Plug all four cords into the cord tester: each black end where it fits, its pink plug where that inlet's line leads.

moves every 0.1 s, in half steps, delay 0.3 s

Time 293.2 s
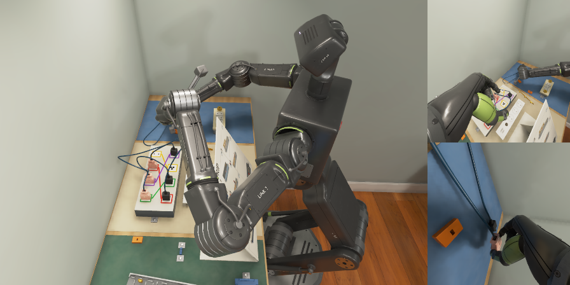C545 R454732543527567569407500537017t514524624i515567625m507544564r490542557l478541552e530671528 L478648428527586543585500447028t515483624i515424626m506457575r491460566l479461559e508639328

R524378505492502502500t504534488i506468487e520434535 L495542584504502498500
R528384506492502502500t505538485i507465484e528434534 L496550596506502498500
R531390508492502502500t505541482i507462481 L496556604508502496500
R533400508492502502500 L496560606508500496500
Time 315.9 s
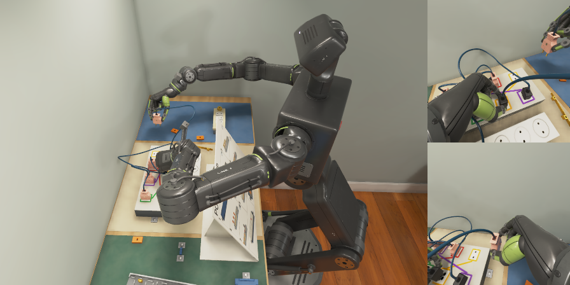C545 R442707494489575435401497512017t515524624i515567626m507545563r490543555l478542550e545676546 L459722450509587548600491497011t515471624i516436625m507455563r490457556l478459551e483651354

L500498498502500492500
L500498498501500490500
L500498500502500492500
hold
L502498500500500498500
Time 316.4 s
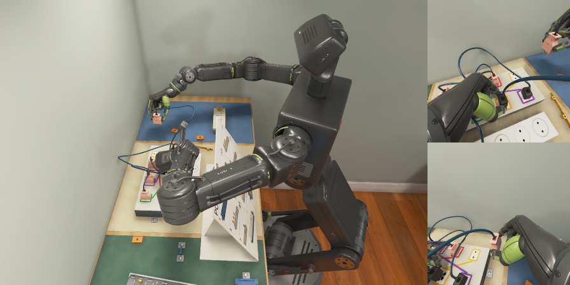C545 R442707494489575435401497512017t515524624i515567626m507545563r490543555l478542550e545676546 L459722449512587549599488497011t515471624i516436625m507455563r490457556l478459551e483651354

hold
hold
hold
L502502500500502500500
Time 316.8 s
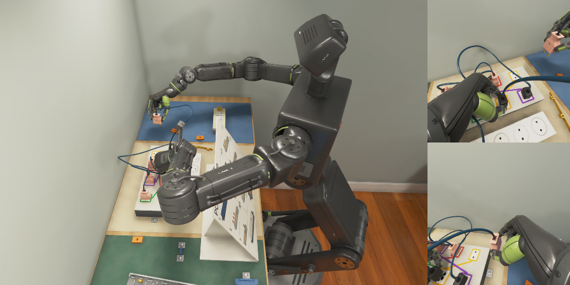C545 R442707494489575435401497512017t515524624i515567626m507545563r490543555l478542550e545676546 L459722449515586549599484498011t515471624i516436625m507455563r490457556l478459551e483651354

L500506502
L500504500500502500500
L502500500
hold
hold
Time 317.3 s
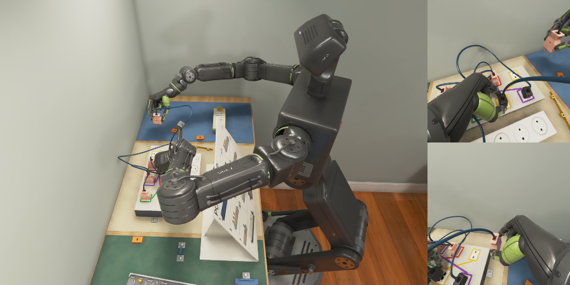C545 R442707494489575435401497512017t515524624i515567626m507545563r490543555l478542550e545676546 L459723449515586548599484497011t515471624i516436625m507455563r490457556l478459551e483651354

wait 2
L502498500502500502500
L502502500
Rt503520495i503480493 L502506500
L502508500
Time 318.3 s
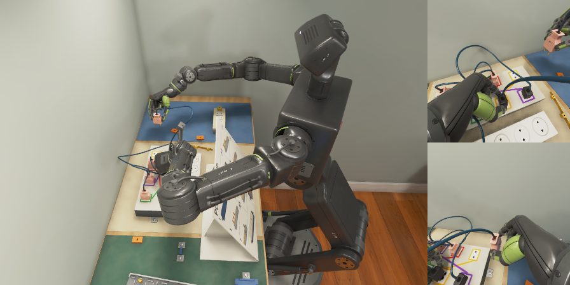C545 R442707494489575435401497512017t515524624i516566625m507545563r490543555l478542550e545676546 L459724449514586549599485496011t515472624i516437625m507455563r490457556l478459551e483651354

hold
hold
hold
L502494500
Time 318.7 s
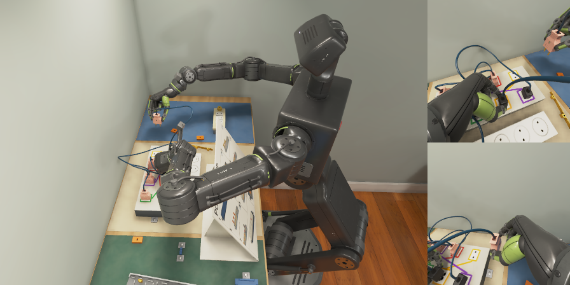C545 R442707494490575435401497512017t515523624i516566625m507545563r490543555l478542550e545677546 L459724449515586549599485497011t515471624i516436625m507455563r490457556l478459551e483651354

L502490500
L502490500
hold
L502496500
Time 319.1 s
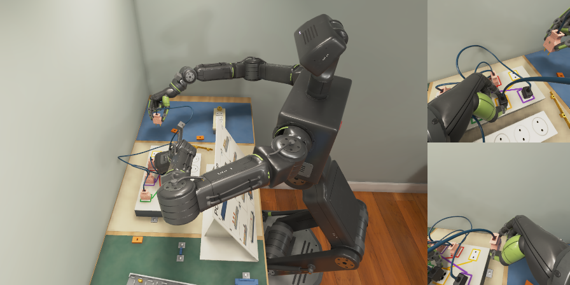C545 R442707494489575435401497512017t515523624i516566625m507545563r490543555l478542550e545676546 L459723449515586549599485497011t515471624i516436625m507455563r490457556l478459551e483651354

hold
L502498500
L500502500498500500500
L500504500
L500504500
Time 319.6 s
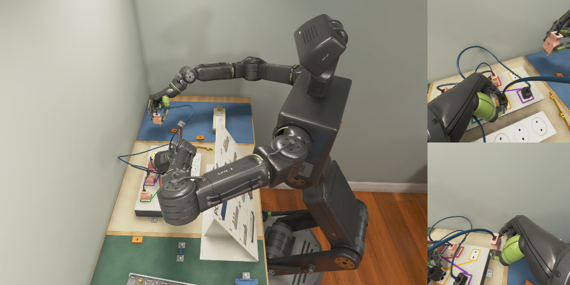C545 R442707494489575435401497512017t515523624i516566625m507545563r490543555l478542550e545676546 L459722449515586549599485497011t515471624i516436625m507455563r490457556l478459551e483651354

hold
hold
hold
hold
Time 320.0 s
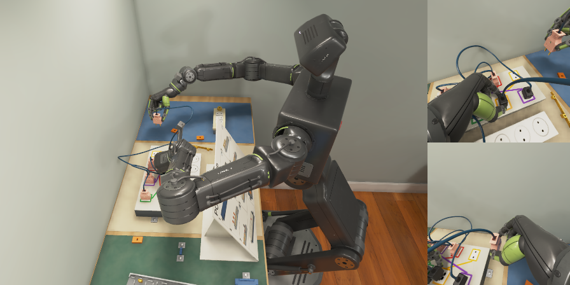C545 R442707494489575435401497512017t515523624i516566625m507545563r490543555l478542550e545676546 L459723449515587548599485497011t515471624i516436625m507455563r490457556l478459551e483651354

L502500500500500498500
L502504500
L502506500
L504510500
L502498500500500500500
hold
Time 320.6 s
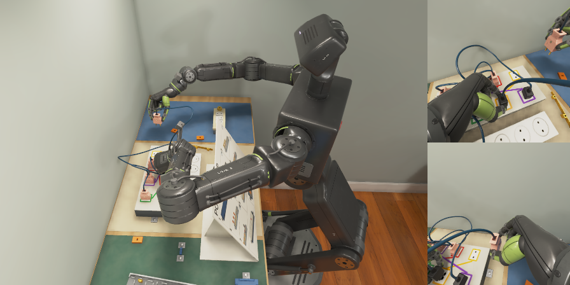C545 R442707494489575435401497512017t515523624i516566625m507545563r490543555l478542550e545676546 L459724449515587548599484497011t515471624i516437625m507455563r490457556l478459551e483651354

hold
hold
hold
hold
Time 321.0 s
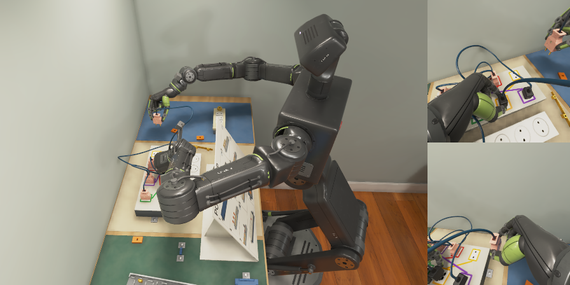C545 R442707494489575435401497512017t515523624i516566625m507545563r490543555l478542550e545677546 L459724449515587547599485497011t515471624i516436625m507455563r490457556l478459551e483651354

L504494500
L504490500
L502490500
hold
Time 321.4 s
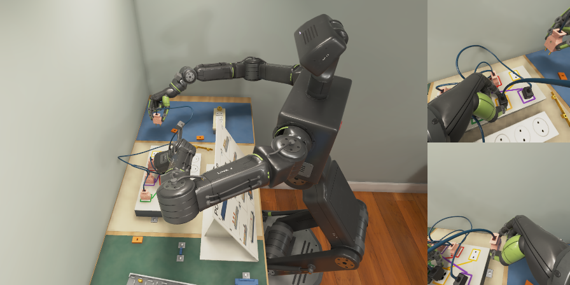C545 R442707494489575435401497512017t515523624i516566625m507545563r490543555l478542550e545676546 L459724449515587547599485497011t515471624i516436625m507455563r490457556l478459551e483651354

hold
hold
hold
hold
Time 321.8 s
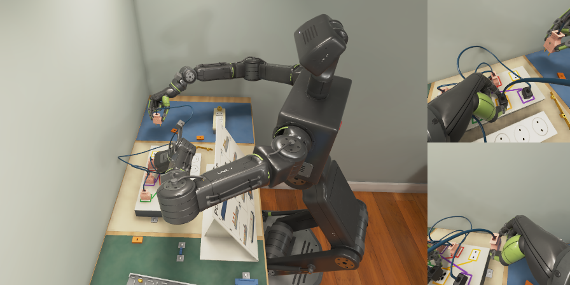C545 R442707494489575435401497512017t515523624i516566625m507545563r490543555l478542550e545676546 L459722449515587548599484497011t515471624i516436625m507455563r490457556l478459551e483651354

L502502500502502500500
L502506502
L502504502502500498500
hold
L502498500
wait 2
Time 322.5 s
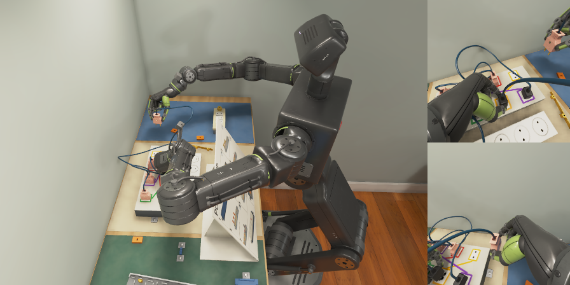C545 R442707494489575435401497512017t515523624i516566625m507545563r490543555l478542550e545676546 L459723449516586548599484497011t515471624i516436625m507455563r490457556l478459551e483651354

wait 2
L502502500500500502500
L502504500
L504506502
L504508500
L502498500500500500500
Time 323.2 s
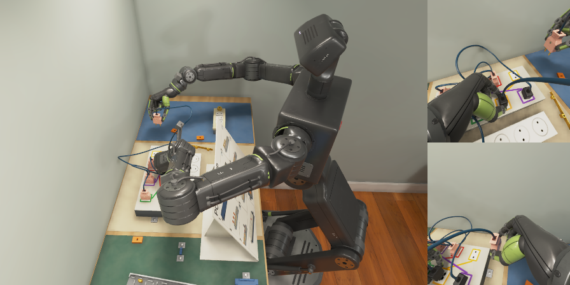C545 R442707494489575435401497512017t515523624i516566625m507545563r490543555l478542550e545676546 L459724449515586548599484497011t515471624i516436625m507455563r490457556l478459551e483652354

hold
hold
hold
hold
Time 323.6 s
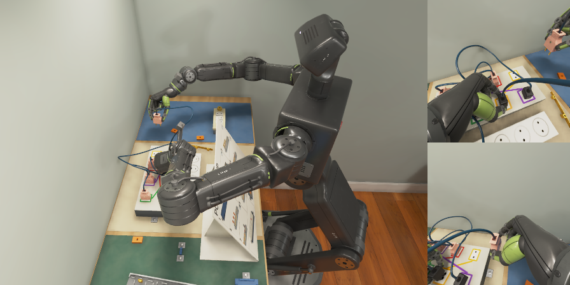C545 R442707494489575435401497512017t515523624i516566625m507545563r490543555l478542550e545676546 L459724449515586548599485497011t515471624i516436625m507455563r490457556l478459551e483652354

hold
L502494500
L502488500
hold
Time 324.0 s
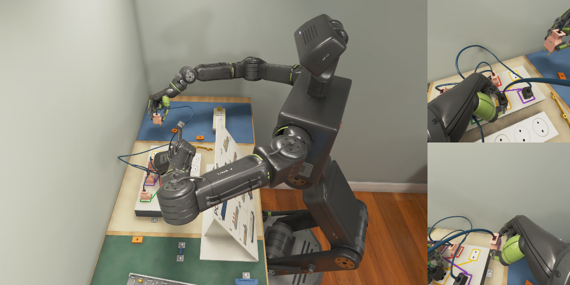C545 R442707494489575435401497512017t515523624i516566625m507545563r490543555l478542550e545676546 L459724449515586548599485497011t515471624i516436625m507455563r490457556l478459551e483652354

hold
hold
hold
hold
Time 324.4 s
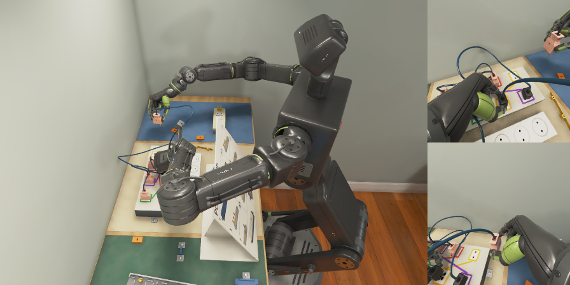C545 R442707494489575435401497512017t515523624i516566625m507545563r490543555l478542550e545676546 L459722449515586548599485497011t515471624i516436625m507455563r490457556l478459551e483651354

hold
hold
L504498500502500504500
L506498500506500508500
L506500500509498511500
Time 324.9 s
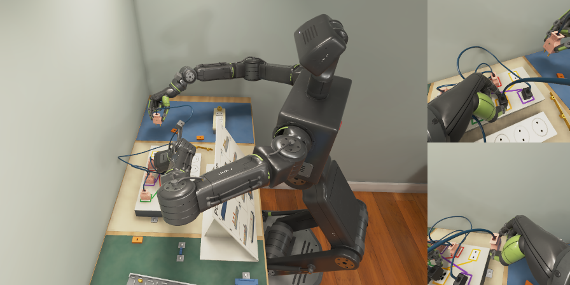C545 R442707494489575435401497512017t515523624i516566625m507545563r490543555l478542550e545676546 L459722449515586548599485497011t515471624i516436625m507455563r490457556l478459551e483651354

L508500498511498515500
L508500498509498513500
L506500500507498510500
L504500500
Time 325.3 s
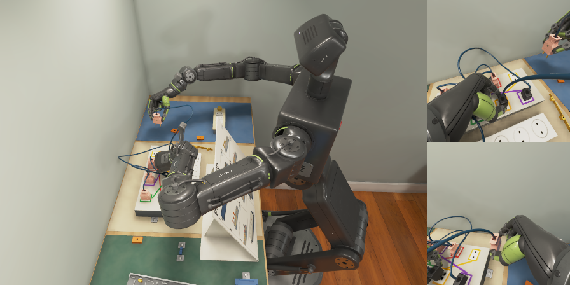C545 R442707494489575435401497512017t515523624i516566625m507545563r490543555l478542550e545676546 L459722449510585551599490497011t515471624i516436625m507455563r490457556l478459551e484653352

L504500500502500502500
hold
hold
hold
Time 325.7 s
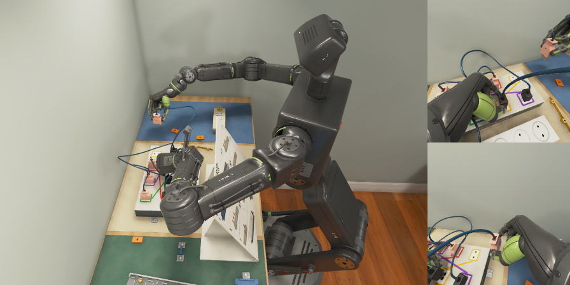C545 R442707494489575435401497512017t515523624i516566625m507545563r490543555l478542550e545676546 L459723449503583555600497498011t515471624i516436625m507455563r490457556l478458551e485657350

L502500502498498500500
L502502502498498498500
L502506502498498498500
L502506502
L502508502
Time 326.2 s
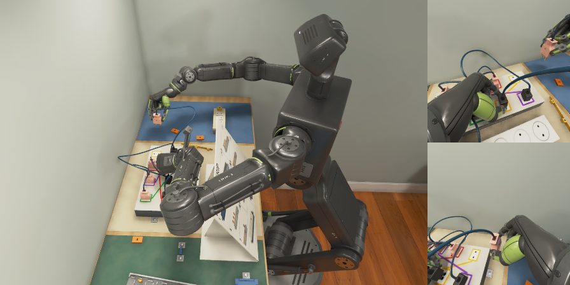C545 R442707494489575435401497512017t515523624i516566625m507545563r490543555l478542550e545676546 L459723449503584555600498497011t515471624i516436625m507455563r490457556l478458551e485657351

L502508500
L504508500
L504510500
L504514502
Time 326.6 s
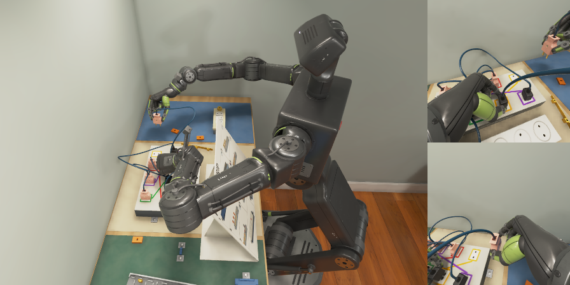C545 R442707494489575435401497512017t515523624i516566625m507545563r490543555l478542550e545676546 L459724449504584553600497498011t515471624i516436625m507455563r490457556l478458551e485657352

Rt501521495 L502496500
L502494500
hold
hold
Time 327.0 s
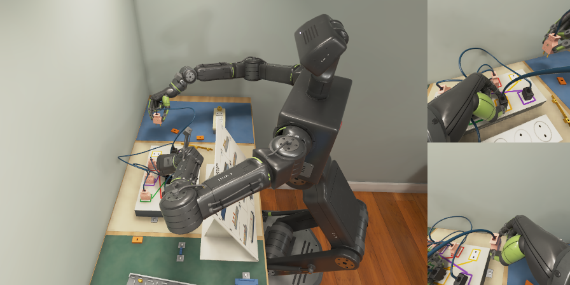C545 R442707494489575435401497512017t515523624i516566625m507545563r490543555l478542550e545676546 L459725449503584554600497498011t515471624i516436625m507455563r490457556l478459551e484658352

hold
hold
L504498500496500500500t504463483i507538480
L504498500490500501500t503470489i505532487
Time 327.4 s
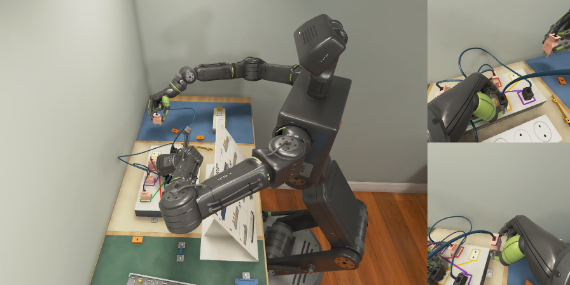C545 R442707494489575435401497512017t514523625i516566625m507545563r490543555l478542550e545676546 L459725449504585553600497498011t515471624i516436625m507455563r490457556l478458551e485657352

L504500500482500501500t502475492i504527490
L504500500476500499500t502478493i503524491
L504500502476502499500t502480494i502522492
Rt503521494 L502500502482502499500t501481495i501520493
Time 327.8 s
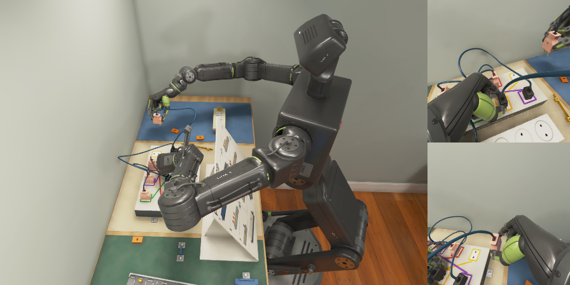C545 R442707494489575435401497512017t514523625i516566625m507545563r490543555l478542550e545676546 L459725449503587549600497498011t515472624i516436626m507455563r490457556l478458551e484657353

Lt501482495i503519494
L504500500496500500500t501483496i502518495
Lt501484496i502517495
Li502517495
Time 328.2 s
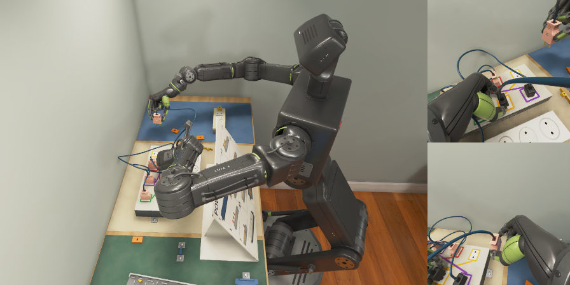C545 R442707494489575435401497512017t514523625i516566625m507545563r490543555l478542550e545676546 L459725449504593536600497498012t515473625i517437626m507455563r490457556l478458551e481654359

Lt501485496
Li502516495
Lt501482495i503520494m500500501r500500501
L502500502496500498500t503471489i505530487l500500501
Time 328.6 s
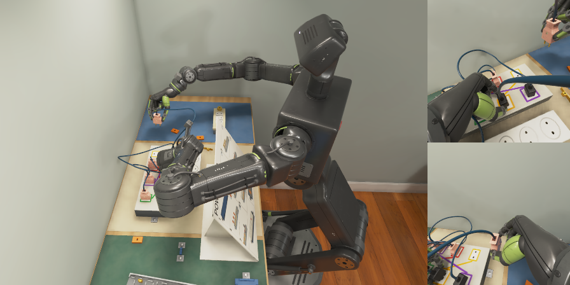C545 R442707494489575435401497512017t514523624i516566625m507545563r490543555l478542550e545676546 L459725449504594535600497498012t515473625i516436626m507455563r490457556l478458551e480653360

L502502504492500496500t504462483i507538480
L502508502492502496500i507539480
L504512500t504462483r499500499
L506518498498502498500m500500499l500500499e496498508
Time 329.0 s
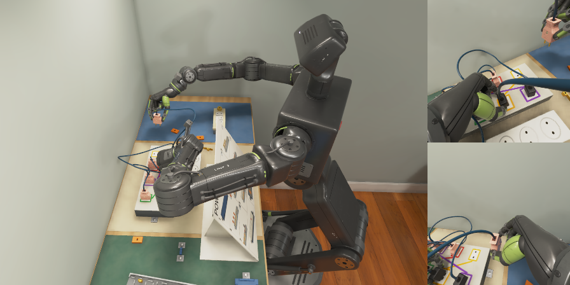C545 R442707494489575435401497512017t514523624i516566625m507545563r490543555l478542550e545676546 L459725449504594533600496498011t515472625i516437626m507455563r490457556l478458551e480653360

L506522496498502498500e496500508
Rt504521494i502481494 L506526496498502496500e496512504
L506532496498502496500e498516504
L508536494496504496500
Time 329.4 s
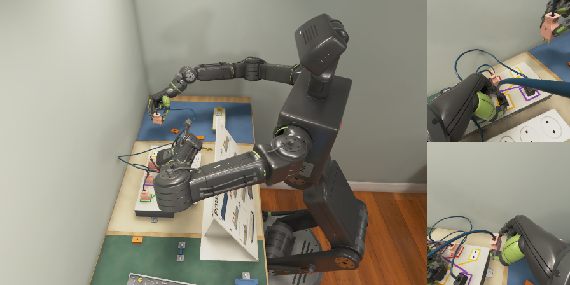C545 R442707494489575435401497512017t514523624i516566625m507545563r490543555l478542550e545676546 L459726449505595531600496497011t515472624i515437626m507455563r490457556l478458551e479652362

L507534492
hold
hold
hold
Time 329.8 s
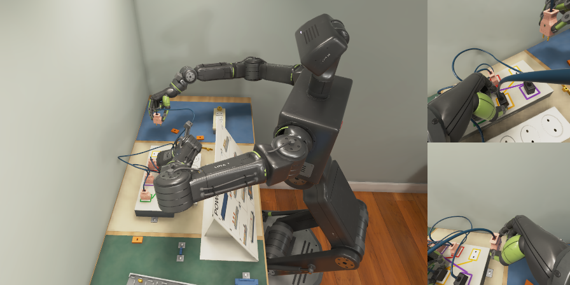C545 R442707494489575435401497512017t516524624i515566625m507545563r490543555l478542550e545676546 L459728449506595530600496494011t517472624i515437626m507455563r489457556l478458551e479653362

hold
Rt501521495
L506522496498500496500t502465486i507535483m500500501r500500501l500500501
L506514500500500498500t500481494i503518493m500501504r500501504l500500503
L504506500t498501499i500497499m499501509r501502509l501502506
L504502500t498508500i500489500m499501507r500501506l501502507
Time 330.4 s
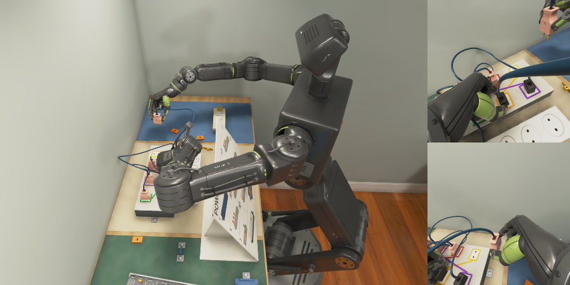C545 R442707494489575435401497512017t516524624i515566625m507545563r490543555l478542550e544677546 L459728449506595530600496494011t517472624i515437626m507455563r489457556l478458551e479653362

L504498500t498509500i500489500l501502506
Lt498509500i500490500m500500502r500500502l501501504
L502484500t499503500i500497500m500500502r500500502l501500503
L500466496i500501500m500500504l501500503
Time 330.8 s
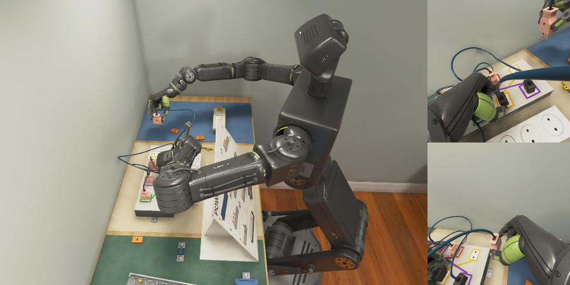C545 R442707494489575435401497512017t515523625i515566625m507545563r490543555l478542550e545677546 L459729449507595530600495494014t516474624i515433625m506457570r490459563l478460556e479653362

L500446494r500501501
L499430490t500499500r500501501l500500499e513466477
L501412488l500500499e516456473
L501394482e522452469
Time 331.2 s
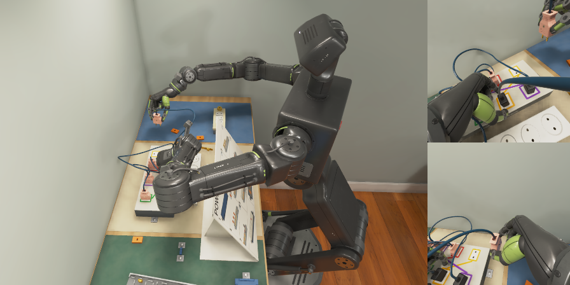C545 R442707494489575435401497512017t515523625i515566625m507545563r490543555l478542550e545676546 L459725449507595530600495494026t515481624i515425626m506457573r490459565l479461561e480652361

L503384480500502502500l500500499e528450460
L504384474e532458460
L506384472500504500500e534464462
Rt500521494 L508386467500504500500
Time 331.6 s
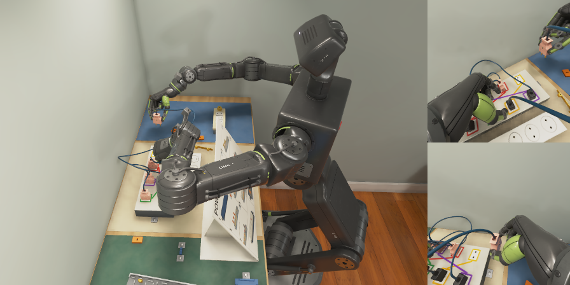C545 R442707494489575435401497512017t515523625i515566625m507545563r490543555l478542550e545676546 L459707446507595530600495494024t515481624i515426626m506457574r490460566l479461561e483643355

L510388463500504502500
R502498500 L513392457500506502500
R502496496 L521396449498508502500
R504494492 L526402438498510502500
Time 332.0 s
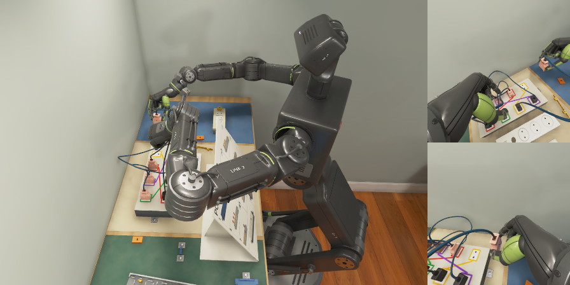C545 R442707494489575435401497512017t515524625i515566625m507545563r490543555l478542550e545676546 L460683440507595530600496492024t515481624i515426626m506457574r490460566l479461560e491635346

R502492472498496502500 L530418436500510504500
R498490440496490502500t503521495 L530442438500510504500
R497500414496486502500 L523466454498508502500
R496518406494486502500 L513486477
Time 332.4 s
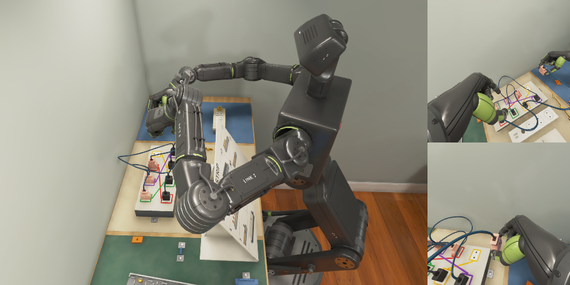C545 R442707493489575435401497512017t513524624i515567625m507545563r490543555l478542550e544676546 L463661428506595529599498486024t515480624i515426626m506457574r490460566l479461560e499634337

R497540422494490502500
R499552450496494502500
R501550476
R504538492500498500500
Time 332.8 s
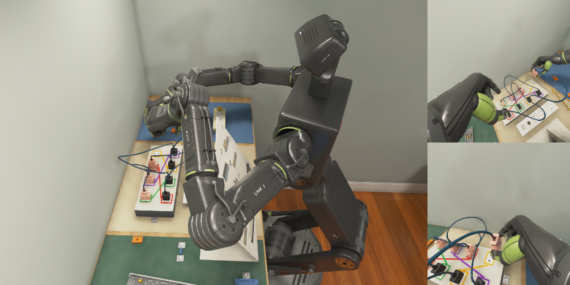C545 R441707477494573432400495504017t513524625i515566625m507545563r490543555l478542550e539679538 L468653418506596529598500481024t515480624i515426626m506457574r490460566l479461560e505638331

R504524498e498506492
hold
Rt504521494
hold
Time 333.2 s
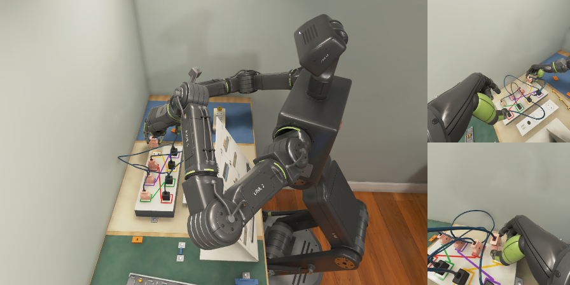C545 R441718470496572430400495500017t513524625i515566625m507545563r490543555l478542550e538685533 L468653419506596529598499481024t515480624i515426626m506457574r490460566l479461560e505638331

hold
hold
hold
hold
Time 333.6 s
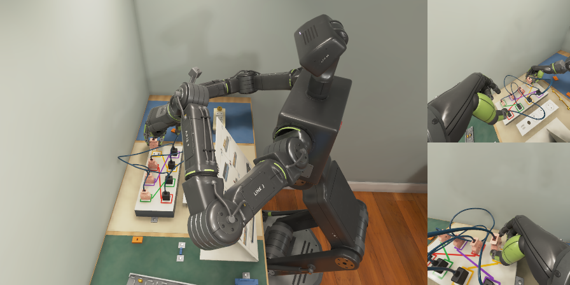C545 R441719469496572430400495500017t514524625i515567625m507545563r490543555l478542550e538685533 L468653418506596529598499481024t515480624i515426626m506457574r490460566l479461560e505638331

hold
hold
hold
hold
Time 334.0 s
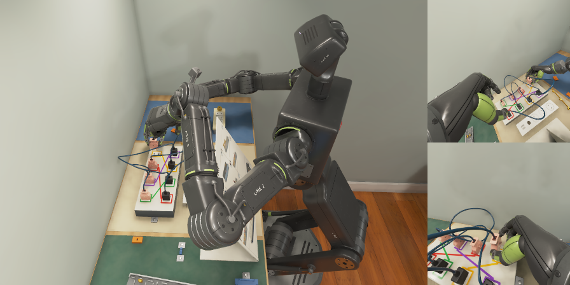C545 R441719469496572430400495500017t515524625i515567625m507545563r490543555l478542550e538685533 L468653418506596529598499481024t515480624i515426626m506457574r490460566l479461560e505638331

hold
hold
R502504502
R502510502500502498500
R504514502
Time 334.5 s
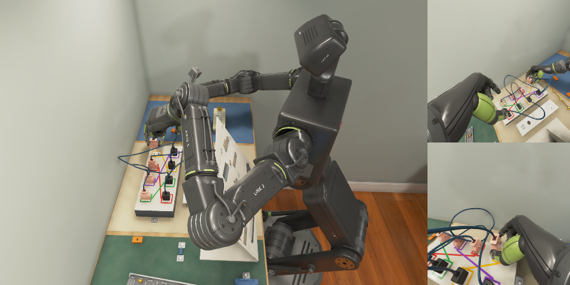C545 R441719469496572430400495500017t515524625i515567625m507545563r490543555l478542550e538685533 L468653418506596529598499481024t515480624i515426626m506457574r490460566l479461560e505638331

R506516502502502498500
R504516502
R504510502500500498500
R504504500500500498500
